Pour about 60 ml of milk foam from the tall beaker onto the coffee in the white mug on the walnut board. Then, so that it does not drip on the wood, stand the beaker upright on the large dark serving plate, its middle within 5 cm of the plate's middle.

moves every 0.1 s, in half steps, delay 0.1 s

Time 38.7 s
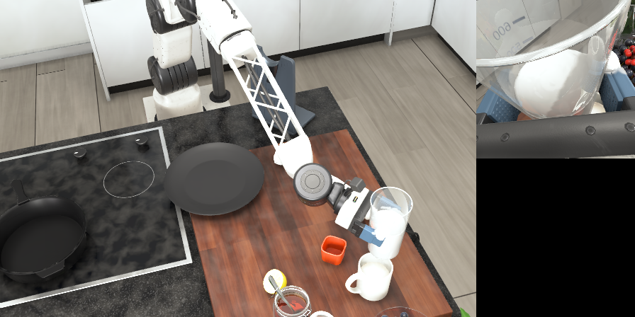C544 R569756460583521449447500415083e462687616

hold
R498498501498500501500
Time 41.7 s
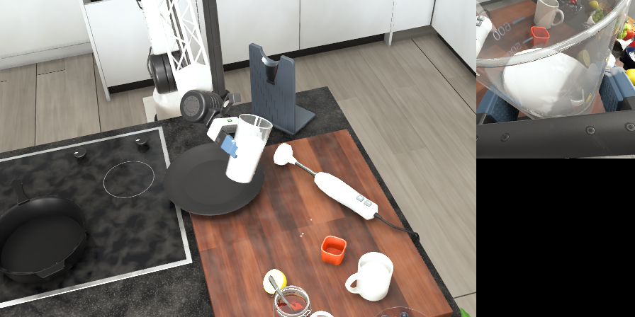C544 R487756532564518425440451437083e420668697

R422530557514506488500
R433538544520504482500
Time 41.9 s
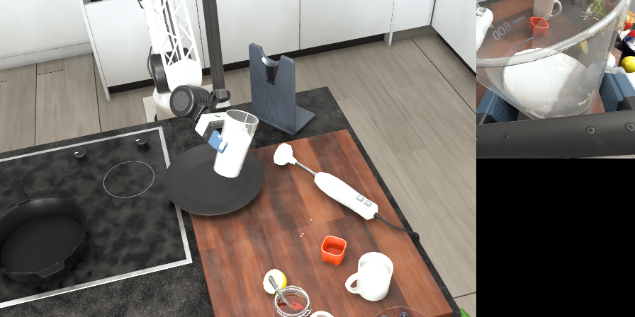C544 R479759539563518424437454437083e417668705

R448542530524502477500
R461544520523500475500
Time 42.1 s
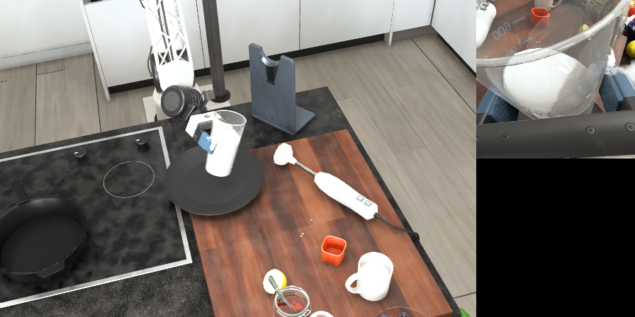C544 R472763543563520425433464435083e416667708

R469546514523500475500
R474542511522500478500
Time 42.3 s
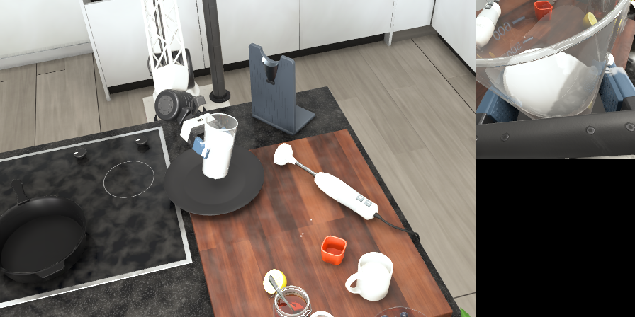C544 R468768545565520426431476432083e417666707

R476538507522500478500
R481540507520500482500
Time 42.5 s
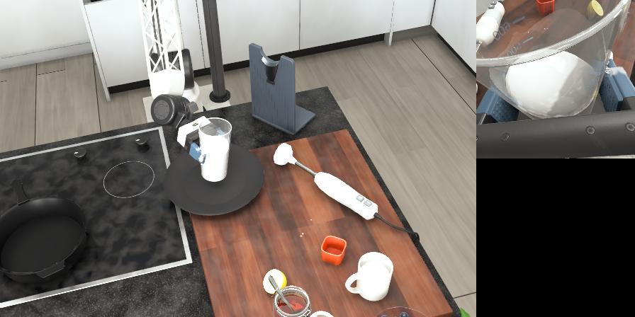C544 R466772546566521428429487431083e417666705

R482538506514500485500
R490532503508500491500
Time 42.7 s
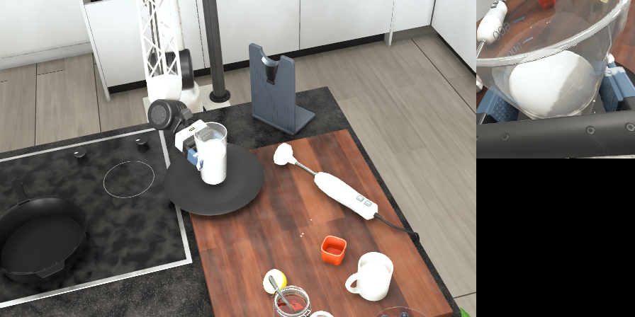C544 R464776547568521429428496430083e417665702

R497530502
R500522500
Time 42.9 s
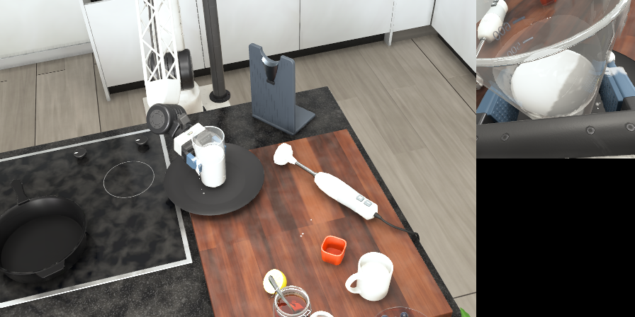C544 R463781547568521430428500430083e418666698

R500516500
R500508500
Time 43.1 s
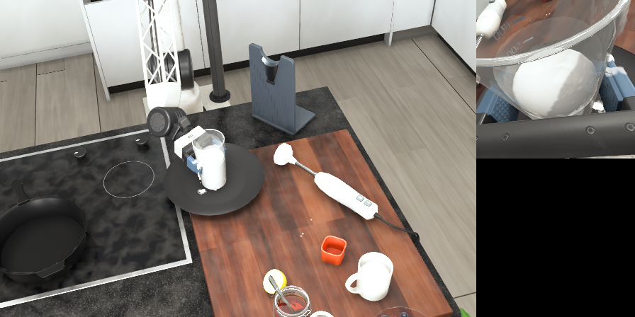C544 R463782547568521430428500430083e418666697

hold
hold
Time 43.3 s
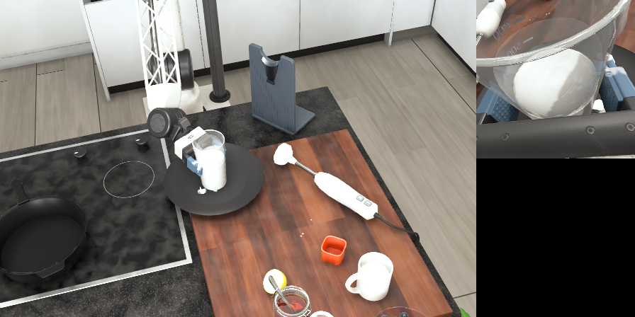C544 R463783547568521430428500430083e418667697

hold
hold
